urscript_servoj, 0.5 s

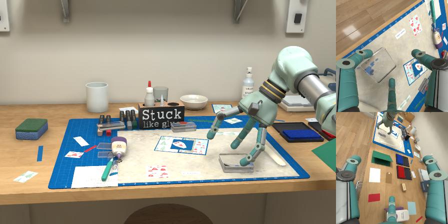R joints 37 46 -60 129 -138 49 -105, 408 -19 231, 30 81 -51, 95 -32 5, 142, tips 0 -82 147, 71 41 147, -71 41 147. L joints 16 17 10 91 119 122 26, 440 508 57, 3 54 -84, 5 84 54, 97, tips 0 57 147, 49 -28 147, -49 -28 147. Torso joints 437. Camera -441 781 446, 94 -12 -32, -12 -99 2
servoj([0.6536, 0.7997, -1.0502, 2.2560, -2.4060, 0.8612, -1.8407]) # right
rq_move(0) # right
set_thumb([0.000, -0.082, 0.147]) # right
set_index([0.071, 0.041, 0.147]) # right
set_middle([-0.071, 0.041, 0.147]) # right
servoj([0.2712, 0.2883, 0.1777, 1.5851, 2.0772, 2.1352, 0.4620]) # left
rq_move(81) # left
set_thumb([0.000, 0.057, 0.147]) # left
set_index([0.049, -0.028, 0.147]) # left
set_middle([-0.049, -0.028, 0.147]) # left
set_torso([0.437])

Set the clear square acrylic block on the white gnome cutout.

servoj([0.2632, 0.2682, 0.1983, 1.5207, 2.1264, 2.0175, 0.5370]) # left
rq_move(68) # left
set_thumb([0.000, 0.060, 0.147]) # left
set_index([0.052, -0.030, 0.147]) # left
set_middle([-0.052, -0.030, 0.147]) # left
